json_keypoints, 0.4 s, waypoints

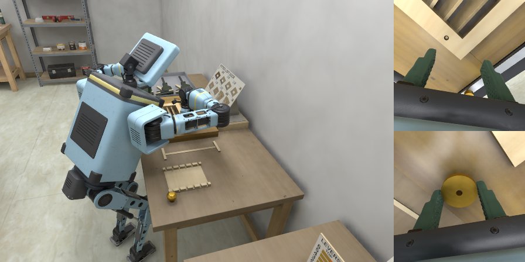R 436 -96 889, 0 0 -100, 86 50 0, 51. L 428 303 936, 0 -1 -100, -100 -1 0, 68. Base. Camera -518 -1055 1712, 62 56 -54, 69 -72 4
{"right": {"points": [435.9, -96.0, 1008.9, 405.2, -113.4, 888.9, 466.3, -78.0, 888.9]}, "left": {"points": [427.5, 303.4, 1055.9, 384.1, 302.3, 935.7, 471.8, 302.8, 936.0]}, "base": [0.0, 0.0, 0.000]}

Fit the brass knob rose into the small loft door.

{"right": {"points": [435.9, -95.2, 1004.2, 409.7, -110.2, 884.2, 462.2, -79.8, 884.3]}, "left": {"points": [427.5, 303.7, 1055.8, 384.1, 302.7, 935.6, 471.7, 303.1, 936.0]}}
